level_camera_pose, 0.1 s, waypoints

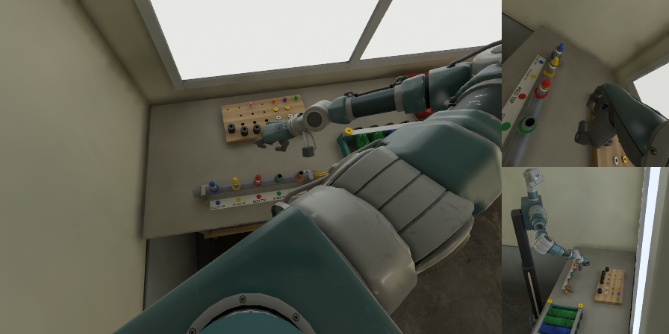R 68 619 345, -5 100 2, -99 -5 15, 18, tips 17 24 107, 17 70 108, 7 44 74, -10 41 66, -21 39 60. Base. Head -34 66. Camera 755, 0 91 40, 100 0 0
R517655336495600502401495515018t500500500i500500500m500500500r500500500l500500500 B500500500 E500500

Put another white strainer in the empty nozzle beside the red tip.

R533658368498600503409497541018r500500498 E501499
